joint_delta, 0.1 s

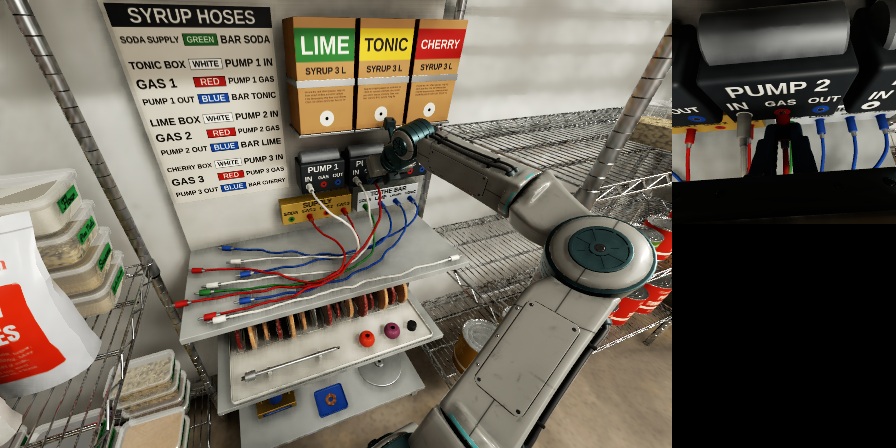R joints -95 -52 -82 90 -64 53 18, 627 -268 195, 71 -5 -70, -7 -100 0, 13. Torso joints 300. Base. Head -23 34. Camera 4 115 531, 76 -33 -56, -39 -92 0

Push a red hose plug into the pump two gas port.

R479498487481496499499487 B500500500
